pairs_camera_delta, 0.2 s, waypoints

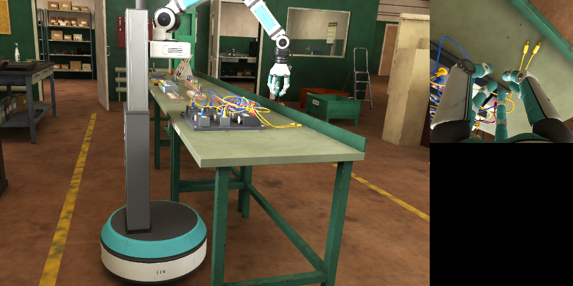R 324 -259 1874, -5 94 33, -6 32 -94, 41, tips 0 -37 147, 16 -5 147, 14 20 147, -14 19 147, -15 -5 147. Base. Camera 1259, 4 -96 -26

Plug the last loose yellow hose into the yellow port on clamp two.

position x=+16 y=+7 z=-6 rotation rx=-0.4 ry=+16.3 rz=+4.3 thumb thumb_x=+0 thumb_y=+0 thumb_z=+0 index index_x=+0 index_y=+0 index_z=+0 middle middle_x=+0 middle_y=+0 middle_z=+0 ring ring_x=+0 ring_y=+0 ring_z=+0 little little_x=-1 little_y=+0 little_z=+1 | base forward=+0 left=+0 turn_left=+0.0
